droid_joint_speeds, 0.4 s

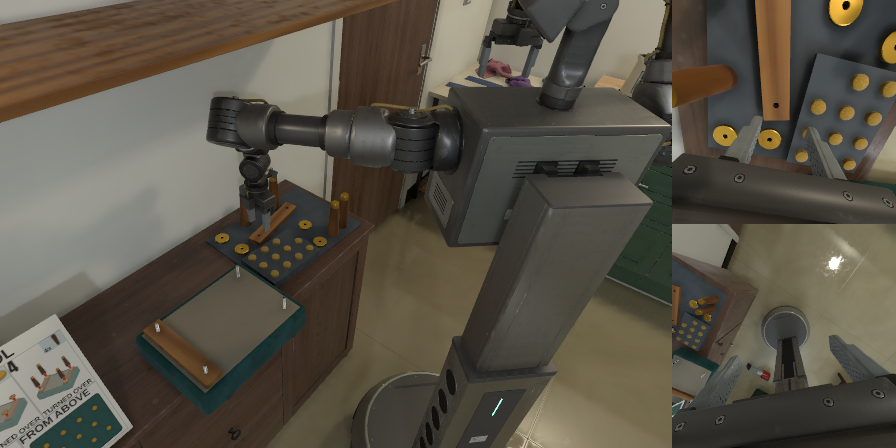R joints 159 8 -123 113 -40 55 -160, 380 -70 581, 0 0 -100, 0 -100 0, 110. L joints 80 68 -118 86 -53 -1 60, 413 565 92, 0 0 -100, -75 -66 1, 55. Torso joints 877. Base. Camera -652 525 970, 76 -14 -64, -14 -99 6

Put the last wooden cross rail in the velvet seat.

[0.00, 0.00, 0.01, 0.01, 0.00, 0.00, 0.01, 0.00, -0.25, -0.44, 0.14, -0.53, 0.07, 0.12, 0.47, 0.50, 0.000, 0.000, 0.000, 0.000]
